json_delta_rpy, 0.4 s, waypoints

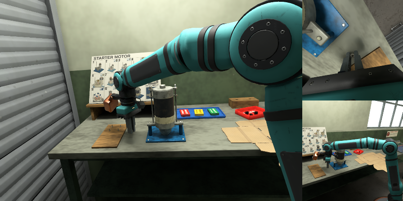R 784 177 44, 0 0 -100, -58 82 0, 11. Camera 61 352 385, 90 -35 -28, -38 -92 -8

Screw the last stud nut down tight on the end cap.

{"arm": {"position": {"x": -16.1, "y": -19.4, "z": 103.9}, "rotation": {"roll": 0.0, "pitch": 0.0, "yaw": 25.7}, "grip": 0.00}}
